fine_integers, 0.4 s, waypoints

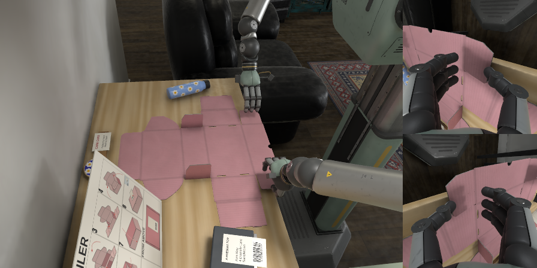R 299 -177 52, -1 55 -83, 1 83 55, 44, tips 0 -34 146, 23 28 146, 0 28 146, -23 28 146. L 297 172 52, 0 -55 -83, 0 83 -55, 44, tips 0 34 146, 23 -28 147, 0 -28 147, -23 -28 147. Base. Camera 618 734 852, -10 -69 -72, -99 11 3
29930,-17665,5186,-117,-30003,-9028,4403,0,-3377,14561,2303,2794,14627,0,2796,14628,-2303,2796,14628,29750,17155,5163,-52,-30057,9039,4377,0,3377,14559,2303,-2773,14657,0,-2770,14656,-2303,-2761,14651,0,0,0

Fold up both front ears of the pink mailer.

29942,-15279,8518,-101,-29952,-9198,3410,0,-2323,14360,2303,2740,14647,0,2740,14648,-2303,2740,14648,29678,14767,8470,-39,-29978,9214,2877,0,2379,14430,2303,-2747,14694,0,-2747,14694,-2303,-2747,14694,7,3,1
